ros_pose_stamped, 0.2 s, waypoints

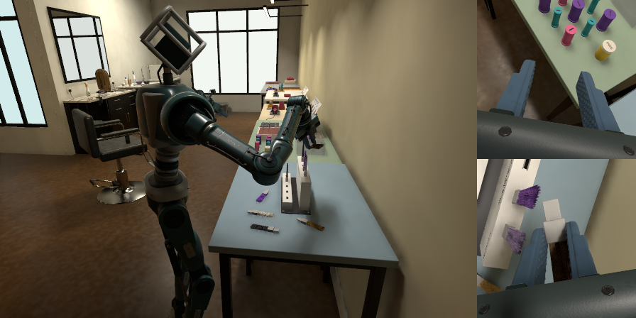R 533 -258 269, 50 20 -84, 85 6 52, 21. L 413 462 268, 74 27 -62, 34 -94 0, 44. Base. Camera -149 -1133 619, 36 86 -36, 92 -39 -2
right_pose: {position: {x: 0.5331, y: -0.2581, z: 0.2689}, orientation: {x: 0.640, y: 0.716, z: 0.249, w: 0.126}}
right_gripper: {position: 0.0210}
left_pose: {position: {x: 0.4133, y: 0.4619, z: 0.2678}, orientation: {x: -0.886, y: -0.153, z: -0.431, w: 0.076}}
left_gripper: {position: 0.0440}
base: {forward: 0.0000, left: 0.0000, turn_left: 0.000}

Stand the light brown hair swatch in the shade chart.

right_pose: {position: {x: 0.4895, y: -0.2072, z: 0.2489}, orientation: {x: 0.485, y: 0.805, z: 0.162, w: 0.301}}
right_gripper: {position: 0.0098}
left_pose: {position: {x: 0.4137, y: 0.4619, z: 0.2683}, orientation: {x: -0.886, y: -0.154, z: -0.431, w: 0.077}}
